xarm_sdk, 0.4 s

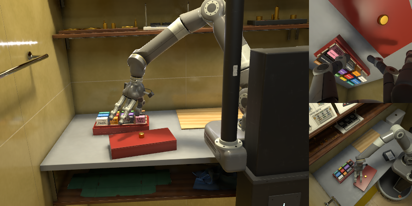R 439 455 129, 11 16 -98, -75 66 3, 49, tips 0 -43 176, 30 125 157, 0 30 178, -30 125 157. Camera -865 492 606, 95 -11 -31, -13 -99 -4
arm.set_servo_cartesian([439.1, 455.3, 129.4, 178.4, 11.0, -131.4])
arm.set_gripper_position(275)
arm.move_thumb(0.0, -42.6, 176.3)
arm.move_index(30.3, 124.7, 156.8)
arm.move_middle(0.0, 30.1, 178.2)
arm.move_ring(-30.3, 125.0, 156.6)

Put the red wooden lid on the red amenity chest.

arm.set_servo_cartesian([414.6, 448.3, 126.4, 178.1, 10.8, -140.5])
arm.set_gripper_position(178)
arm.move_thumb(0.0, -31.5, 176.2)
arm.move_index(30.3, 125.7, 156.8)
arm.move_middle(0.0, 30.2, 178.1)
arm.move_ring(-30.3, 124.0, 156.6)
